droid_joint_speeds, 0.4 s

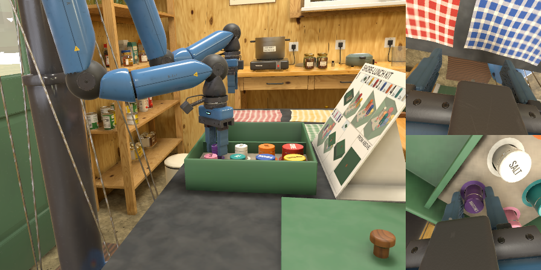R joints -27 0 97 0 -98 -23, 398 -56 60, 0 0 -100, 76 -65 0, 36. L joints 39 9 104 0 -113 -39, 387 468 156, 0 0 -100, 0 -100 0, 94. Torso joints 778. Base. Camera 550 -953 357, -20 94 -27, 98 19 -5

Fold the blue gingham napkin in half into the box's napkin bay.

[0.00, 0.00, 0.02, 0.00, -0.01, 0.00, 0.52, 0.00, 0.00, 0.01, 0.00, -0.01, 0.00, 0.00, 0.000, 0.000, 0.000, 0.000]
